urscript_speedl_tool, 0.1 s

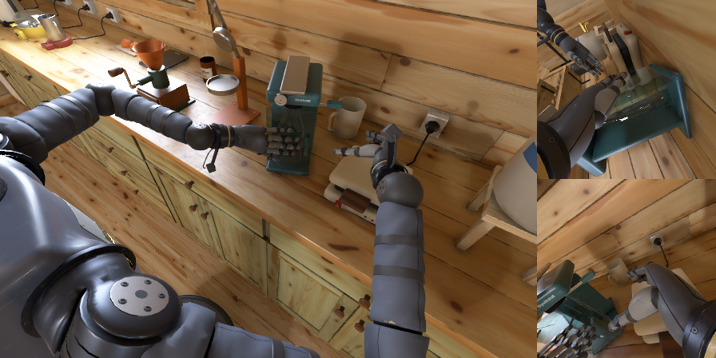R 212 425 493, -50 42 76, 83 0 55, 96, tips 15 -9 124, 21 104 125, 4 103 126, -12 104 122, -28 103 103. L 7 508 628, 54 29 79, -82 0 57, 30, tips 56 -104 74, 27 -143 97, 5 -154 102, -17 -145 97, -39 -121 87. Camera 630, 0 75 66, 100 0 0

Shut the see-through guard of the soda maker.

speedl(in_tool([0.000, 0.000, 0.000, 0.00, 0.00, 0.00]), a=5) # right
rq_move(0) # right
set_thumb([0.000, 0.000, 0.000]) # right
set_index([0.000, 0.000, 0.000]) # right
set_middle([0.000, 0.000, 0.000]) # right
set_ring([0.000, 0.000, 0.000]) # right
set_little([0.000, 0.000, 0.000]) # right
speedl(in_tool([0.000, 0.000, 0.000, 0.00, 0.00, 0.00]), a=5) # left
rq_move(176) # left
set_thumb([0.000, 0.000, 0.000]) # left
set_index([0.000, 0.000, 0.000]) # left
set_middle([0.000, 0.000, 0.000]) # left
set_ring([0.000, 0.000, 0.000]) # left
set_little([-0.005, -0.011, -0.024]) # left
